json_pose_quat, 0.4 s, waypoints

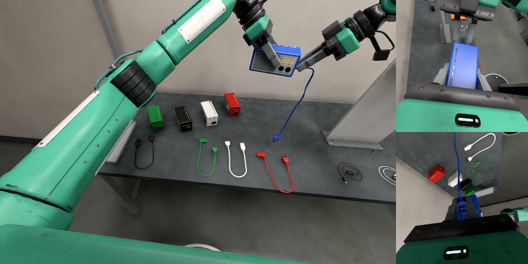R 651 -256 385, 16 59 -79, -96 27 0, 21. L 662 -179 402, -19 -69 -70, -96 27 0, 60. Camera 136 6 611, 67 7 -74, 11 -99 0
{"right": {"position": [0.651, -0.256, 0.385], "rotation": [0.259, -0.571, 0.753, 0.199], "gripper": 0.021}, "left": {"position": [0.662, -0.179, 0.402], "rotation": [0.307, 0.558, -0.735, 0.235], "gripper": 0.060}}

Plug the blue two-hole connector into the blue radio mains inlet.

{"right": {"position": [0.651, -0.258, 0.385], "rotation": [0.262, -0.572, 0.752, 0.198], "gripper": 0.042}, "left": {"position": [0.664, -0.177, 0.403], "rotation": [0.303, 0.562, -0.733, 0.233], "gripper": 0.050}}
